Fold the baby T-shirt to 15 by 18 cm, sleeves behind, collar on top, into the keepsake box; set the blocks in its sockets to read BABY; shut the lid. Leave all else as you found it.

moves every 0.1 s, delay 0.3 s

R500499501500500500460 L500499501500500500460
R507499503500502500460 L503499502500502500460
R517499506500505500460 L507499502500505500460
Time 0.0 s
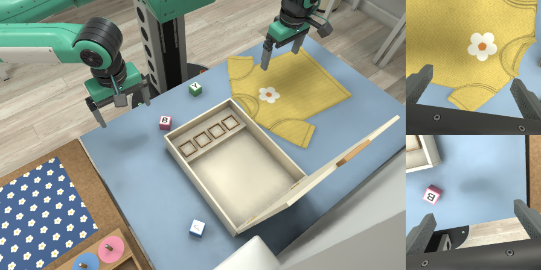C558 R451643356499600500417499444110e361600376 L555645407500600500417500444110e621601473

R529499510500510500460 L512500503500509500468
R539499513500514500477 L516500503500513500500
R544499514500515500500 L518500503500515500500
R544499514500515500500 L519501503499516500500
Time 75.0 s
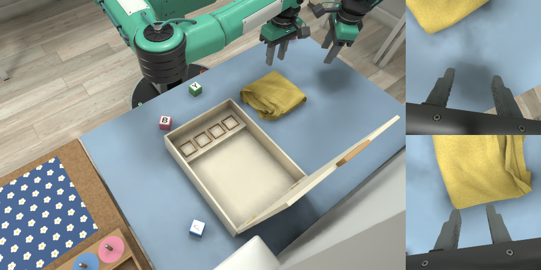C558 R555653415505600492416500446036e478598363 L592648416495600504510496599052e630589501

R505502498 L501500516500483498500
R505503498 L500499516500483498500
R504503498500499500500 L499499516500484499500
R504503499 L498499516500484500500
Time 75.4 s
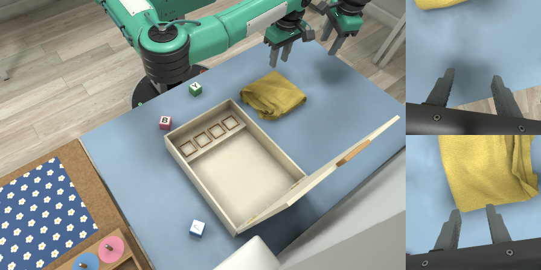C558 R558655414504600494416500445036e480599364 L595647425497600503481497598052e631588510

R504503499501500500500 L497500516500483500500
R504503499 L497500516500483500500
R504503498 L497500516500483499500
R504503498501500500500 L497500516500483499500e499499512
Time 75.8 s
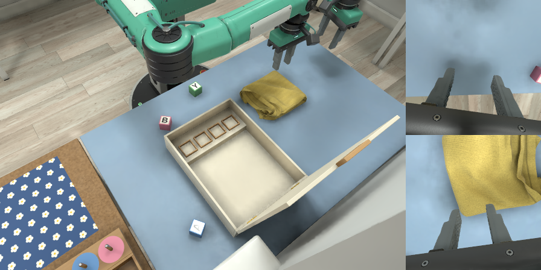C558 R561656413503600494417500445036e481600364 L595648432498600502456497590052e631589517

R504503498 L496501516500483500500e499498514
R504503499 L496502516500484500500
R504503499500499501500 L496501517500484500500
R504503498 L496501517500483500500
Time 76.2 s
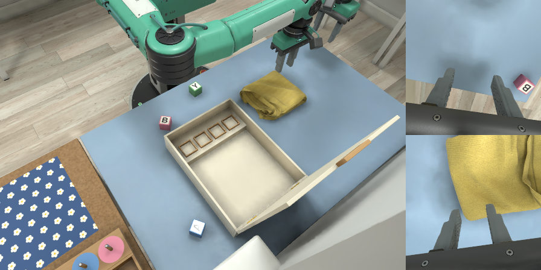C558 R563658413503600496416500445036e482601365 L595648439499600501434498575052e631590524

R504503498501500500500 L495502517500483499500
R503503499 L494502516501484499500
R503503499 L493502516501484500500
R503504498501500500500 L493503517500483500500
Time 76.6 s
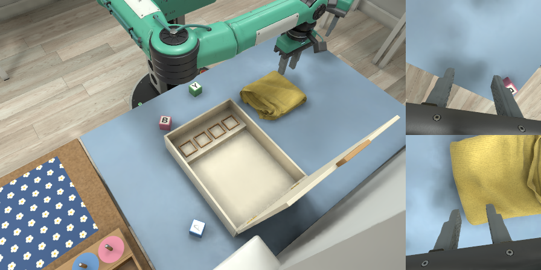C558 R566660412502600496417499444036e484602366 L593649447498600501417498556052e631591532

R503504498 L493503517500483500500
R503503498 L492503517500483500500
R503503498500500501500 L492503516500484499500
R502504498 L491503516500484499500
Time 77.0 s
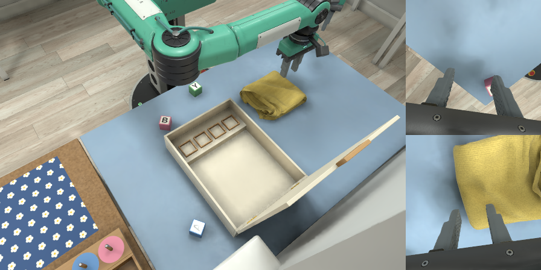C558 R567662411502600498417500444036e485604367 L591651454499600501405499533052e630592538

R502504498501499500500 L491503517500483500500
R502504498 L490503517500483500500
R502504498 L490503517500483500500e496502513
R501504498 L490503515500484500500e497500513
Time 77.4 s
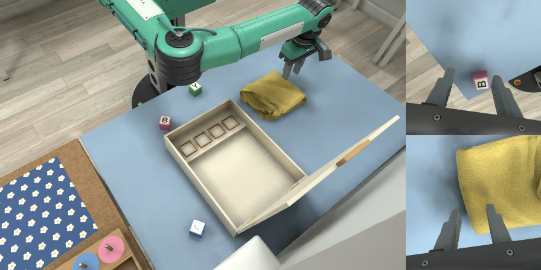C558 R569664410500600498417499444036e486605367 L588653461500600500400500507052e629594544

R501503498501500501500 L491502512500487499500
R500502498 L492502509500491499500
R500500499500500500500 L496501505500495500500
R499499500
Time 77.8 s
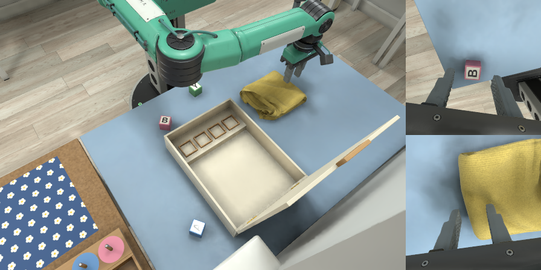C558 R571666409501600499417500444036e486606368 L584654468500600500402500481052e627596551

hold
L498499500
hold
hold
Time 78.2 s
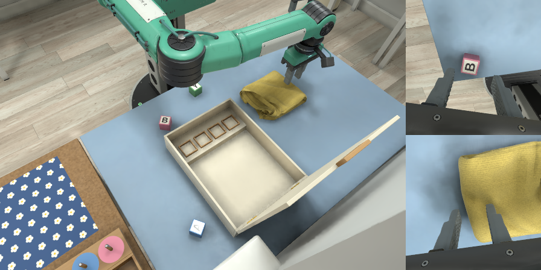C558 R571667409500600500417500444036e487607368 L583655471500600500404500472052e627596553

hold
R498499500
hold
hold
hold
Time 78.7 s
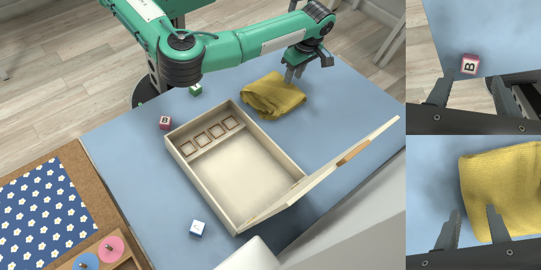C558 R571667409500600500417500444036e487607368 L582655471500600500404500473052e627596552

R499502500
R499505500
R500509501
R500511501
R500512501
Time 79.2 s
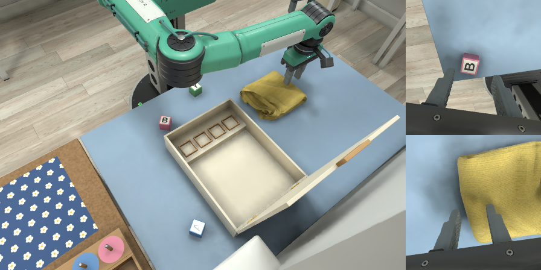C558 R571667408500600500417500444036e486607368 L582655471500600500404500473052e627596552

R499512501
R499510500
R499507500
hold
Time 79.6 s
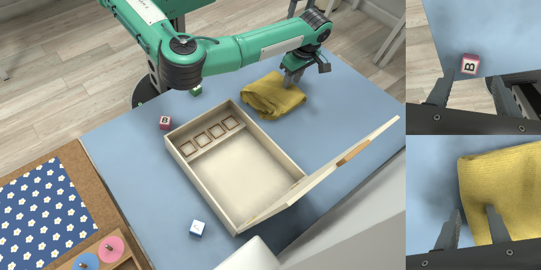C558 R571673409500600500417500444036e487609368 L582655471500600500404500473052e627596552

hold
R499499500
hold
R499500500
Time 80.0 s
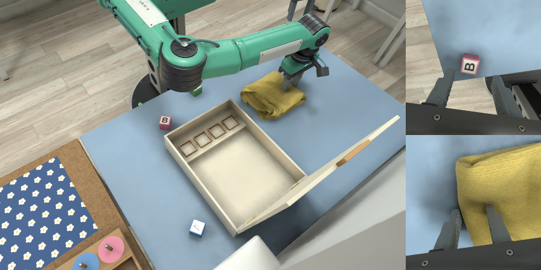C558 R571676409500600500417500444036e487611369 L582655471500600500404500473052e627596552

R499501500
R499502500
R499502500
R499502500
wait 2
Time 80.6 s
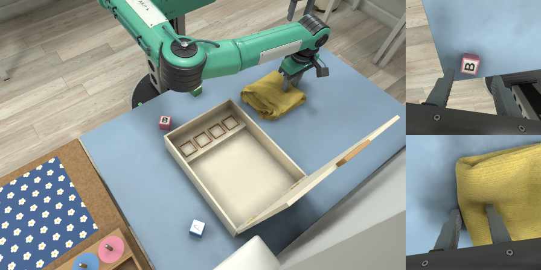C558 R571676409500600500417500444036e487612369 L582655471500600500404500473052e627596552

R499502500
hold
hold
R499502500
hold
hold
R499502500500500499492
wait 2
R499503501501500500492
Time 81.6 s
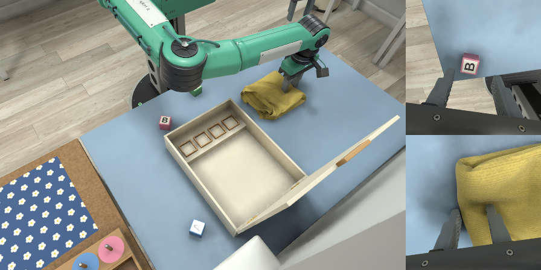C558 R571677409499600500417499444036e487612369 L582655471500600500404500473052e627596552

L499499500
R499502501500500499492
hold
R499502501500500499494
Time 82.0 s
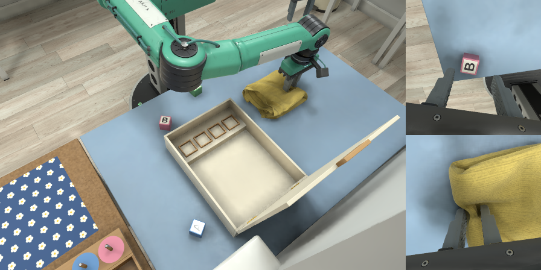C558 R571677409500600500417499444020e487612369 L582655471500600500404500473052e627596552

hold
R499502501501500500497
hold
R498502500
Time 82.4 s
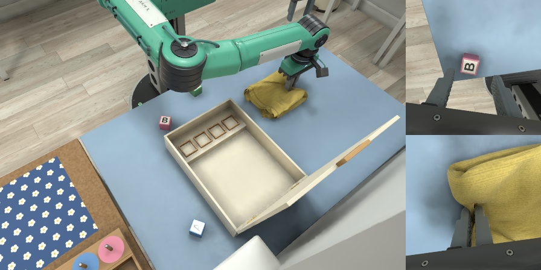C558 R571677409500600499417500444006e487612369 L582655471500600500404500473052e627596552

hold
R498503501500500500497
hold
R498502500
hold
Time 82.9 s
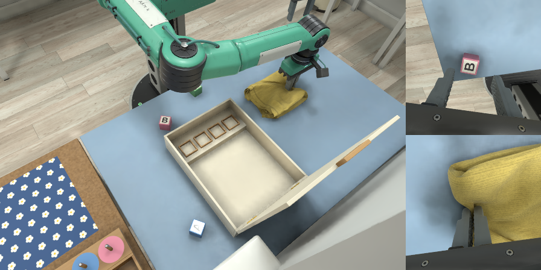C558 R571677409500600500417500444004e487612369 L582655471500600500404500473052e627596552

hold
hold
hold
R498503501
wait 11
R498497500
R497494500
R497489500
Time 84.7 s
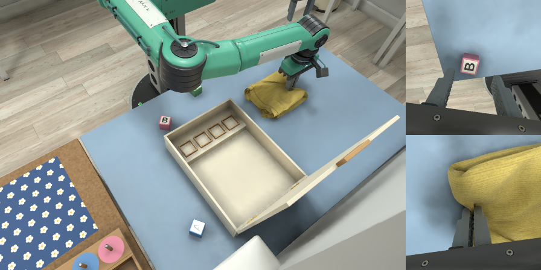C558 R571677409500600500417500444004e487612369 L582655471500600500404500473052e627596552

R497484500
R496481499
R495481499
R495482498
